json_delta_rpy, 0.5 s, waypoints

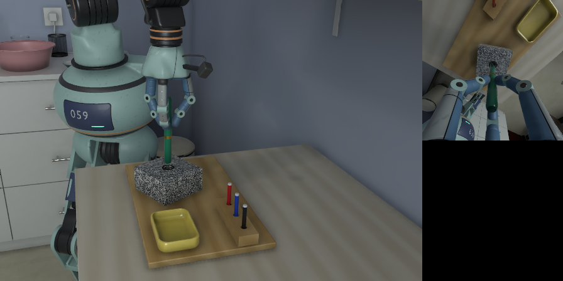R 371 334 164, 0 0 -100, 59 -81 0, 10, tips 0 -14 146, 10 6 146, -11 7 146. Base. Camera 1126 563 446, -91 -17 -38, -19 98 2

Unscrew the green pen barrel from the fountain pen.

{"arm": {"position": {"x": -0.2, "y": -0.1, "z": -24.6}, "rotation": {"roll": 0.0, "pitch": 0.0, "yaw": -6.6}, "grip": 0.00, "thumb": {"thumb_x": 0.0, "thumb_y": 9.3, "thumb_z": -4.4}, "index": {"index_x": -10.4, "index_y": -7.0, "index_z": -6.2}, "middle": {"middle_x": 11.7, "middle_y": -7.1, "middle_z": -6.9}}}
